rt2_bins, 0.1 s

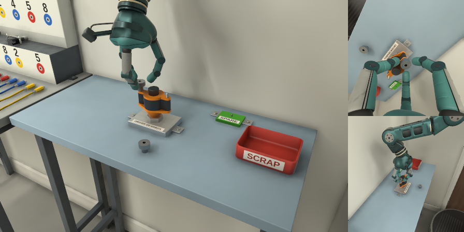R 473 272 117, 12 6 -99, 92 38 14, 33, tips 0 -25 152, 21 12 153, -21 12 152. Base. Camera 54 -204 393, 64 56 -52, 66 -76 -1

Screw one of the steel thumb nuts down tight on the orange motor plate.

0 128 128 128 127 127 174 198 128 128 128 128 128 128 128 128 128 128 128 128
